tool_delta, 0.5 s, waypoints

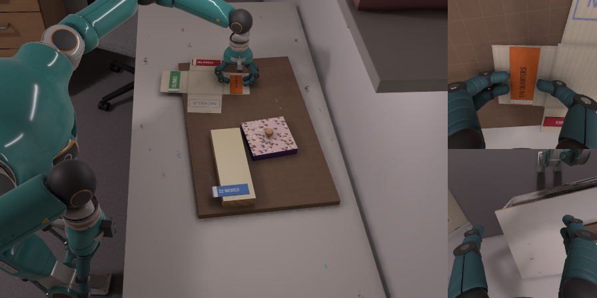R -204 841 465, 0 100 0, 10 0 100, 126, tips 0 -75 146, 12 74 147, -12 74 147. L 81 1087 1256, 0 100 -1, -100 0 1, 40, tips 0 30 130, 12 -28 131, -12 -27 131. Base. Camera 1106, 3 75 66, 100 -4 0

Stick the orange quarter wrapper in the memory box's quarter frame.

R500500500 L499495494502500499502t500500500i500499500m500499500 B500500500
